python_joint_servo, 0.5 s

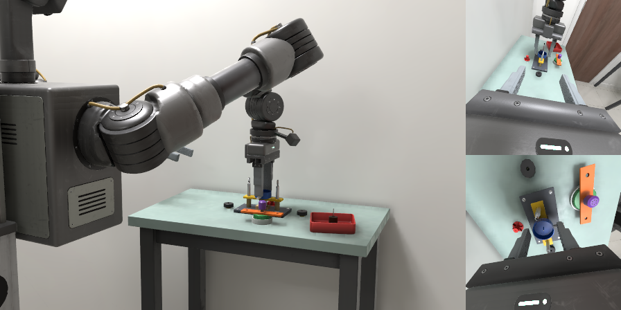R joints 119 28 -124 93 -69 24 57, 566 -264 60, 0 0 -100, -100 -9 0, 53. L joints 105 29 -124 107 15 9 -88, 541 -36 132, 11 -96 -26, -99 -11 0, 70. Torso joints 562. Base. Camera -719 -887 379, 86 48 -16, 48 -87 1
right.servo_j([2.076, 0.484, -2.157, 1.628, -1.210, 0.421, 0.998])
right.gripper.move(0.053)
left.servo_j([1.827, 0.504, -2.171, 1.864, 0.260, 0.161, -1.529])
left.gripper.move(0.070)
torso.move(0.562)
base.move(0.000, 0.000, 0.000)

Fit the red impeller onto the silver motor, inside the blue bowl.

right.servo_j([2.127, 0.465, -2.172, 1.600, -1.225, 0.479, 0.978])
right.gripper.move(0.050)
left.servo_j([1.827, 0.505, -2.171, 1.865, 0.261, 0.161, -1.529])
